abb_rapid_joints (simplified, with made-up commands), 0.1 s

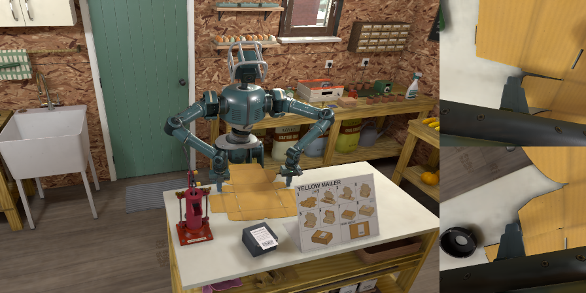R joints 88 47 -116 108 -100 64 -115, 409 -206 18, 0 1 -100, 2 100 1, 0. L joints 93 42 -122 107 83 -61 -116, 416 200 18, 0 1 -100, -2 -100 -1, 0. Torso joints 459. Base. Camera 1770 -471 1090, -85 16 -50, 17 98 3
T_ROB_R: MoveAbsJ [88.3,46.7,-116.3,108.4,-100.4,63.9,-114.6], v10, fine, tool0;
T_ROB_R: g_MoveTo 0.0;
T_ROB_L: MoveAbsJ [93.0,42.4,-122.3,106.6,82.9,-61.1,-115.7], v10, fine, tool0;
T_ROB_L: g_MoveTo 0.0;
Set_torso [459.1];
Set_base [0.0,0.0,0.0];

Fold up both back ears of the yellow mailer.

T_ROB_R: MoveAbsJ [87.4,45.5,-115.8,108.1,-101.0,63.9,-113.5], v60, fine, tool0;
T_ROB_L: MoveAbsJ [92.7,41.1,-122.4,106.1,82.6,-60.5,-114.7], v60, fine, tool0;
Set_torso [460.6];
Set_base [0.0,-0.2,0.0];
